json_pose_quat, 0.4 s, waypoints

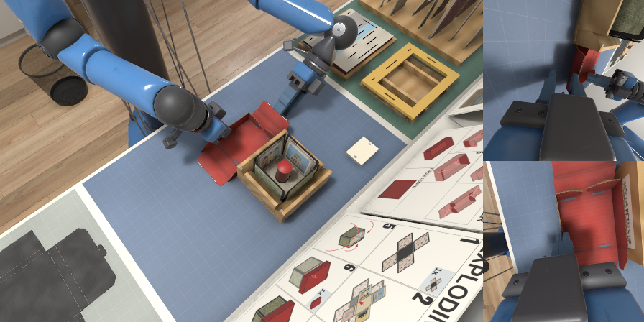R 413 -32 31, 0 47 -88, 100 -2 -1, 1. L 468 123 36, -2 -73 -68, -2 -68 74, 30. Base. Camera 759 -274 694, -34 29 -89, 67 75 -1
{"right": {"position": [0.413, -0.032, 0.031], "rotation": [0.173, -0.694, -0.677, -0.172], "gripper": 0.001}, "left": {"position": [0.468, 0.123, 0.036], "rotation": [0.401, 0.916, -0.015, -0.005], "gripper": 0.030}, "base": [0.000, 0.000, 0.000]}

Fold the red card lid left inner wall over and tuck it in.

{"right": {"position": [0.416, -0.031, 0.026], "rotation": [0.167, -0.698, -0.675, -0.174], "gripper": 0.000}, "left": {"position": [0.469, 0.093, 0.049], "rotation": [0.405, 0.914, -0.015, -0.007]}}
